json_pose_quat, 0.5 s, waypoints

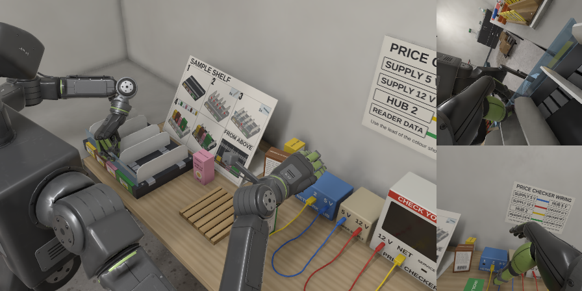R 482 -369 262, 64 26 -73, 76 -35 54, 96, tips 15 -12 123, 21 106 124, 4 106 125, -13 107 122, -28 104 102. L 393 208 76, -11 -38 -92, 97 -23 -2, 0, tips 15 -39 124, 24 -54 125, 6 -53 124, -10 -43 56, -22 -42 51. Base. Camera -190 -676 887, 63 49 -61, 62 -79 0
{"right": {"position": [0.482, -0.369, 0.262], "rotation": [0.094, 0.741, 0.560, 0.358], "gripper": 0.096, "thumb": [0.015, -0.012, 0.123], "index": [0.021, 0.106, 0.124], "middle": [0.004, 0.106, 0.125], "ring": [-0.013, 0.107, 0.122], "little": [-0.028, 0.104, 0.102]}, "left": {"position": [0.393, 0.208, 0.076], "rotation": [0.117, 0.768, 0.608, -0.165], "gripper": 0.000, "thumb": [0.015, -0.039, 0.124], "index": [0.024, -0.054, 0.125], "middle": [0.006, -0.053, 0.124], "ring": [-0.010, -0.043, 0.056], "little": [-0.022, -0.042, 0.051]}, "base": [0.000, 0.000, 0.000]}

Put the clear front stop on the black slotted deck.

{"right": {"rotation": [0.094, 0.741, 0.560, 0.359]}, "left": {"position": [0.393, 0.208, 0.066], "rotation": [0.116, 0.768, 0.608, -0.162], "thumb": [0.015, -0.049, 0.121], "index": [0.023, -0.049, 0.123], "middle": [0.006, -0.049, 0.122], "little": [-0.021, -0.042, 0.051]}}
